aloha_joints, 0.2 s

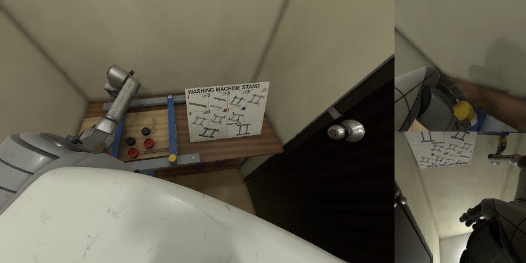R joints -59 13 -19 94 -10 101 -120, 80 -290 192, 44 -35 82, 51 85 9, 104, tips 9 -10 133, 25 112 135, 7 113 135, -11 113 131. L joints 14 38 7 78 -2 -89 77, 522 706 97, 0 3 -100, -4 -100 -3, 27, tips 15 -30 134, 25 -74 135, 6 -73 135, -11 -47 60. Torso joints 854. Base. Camera 115 28 718, 49 20 -85, 38 -93 0
[0.239, 0.668, 0.114, 1.365, -0.041, -1.562, 1.340, 0.26, 0.015, -0.030, 0.134, 0.025, -0.074, 0.135, 0.006, -0.073, 0.135, -0.011, -0.047, 0.060, -1.022, 0.220, -0.323, 1.638, -0.178, 1.756, -2.097, 1.00, 0.009, -0.010, 0.133, 0.025, 0.112, 0.135, 0.007, 0.113, 0.135, -0.011, 0.113, 0.131, 0.854, 0.000, 0.000, 0.000]

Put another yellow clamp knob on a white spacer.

[0.236, 0.662, 0.110, 1.348, -0.047, -1.539, 1.349, 0.11, 0.016, -0.061, 0.122, 0.023, -0.056, 0.130, 0.006, -0.058, 0.129, -0.011, -0.046, 0.061, -1.022, 0.220, -0.323, 1.638, -0.178, 1.756, -2.097, 1.00, 0.009, -0.010, 0.133, 0.025, 0.112, 0.135, 0.007, 0.113, 0.135, -0.011, 0.113, 0.131, 0.854, 0.000, 0.000, -0.001]
